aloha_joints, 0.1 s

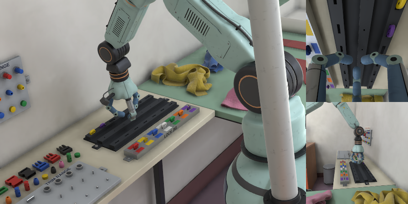R joints 25 43 93 -7 35 26, 462 -265 46, -4 -13 -99, 71 -70 6, 20, tips 0 -19 133, 16 9 133, -16 9 132. Torso joints 277. Base. Camera -176 1067 855, 34 -82 -46, -94 -34 -7
[0.436, 0.758, 1.627, -0.131, 0.618, 0.462, 0.14, 0.000, -0.019, 0.133, 0.016, 0.009, 0.133, -0.016, 0.009, 0.132, 0.277, 0.000, 0.000, 0.000]

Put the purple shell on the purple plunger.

[0.367, 0.824, 1.483, -0.185, 0.690, 0.558, 0.14, 0.000, -0.019, 0.133, 0.016, 0.010, 0.133, -0.015, 0.008, 0.132, 0.277, 0.000, 0.000, 0.000]
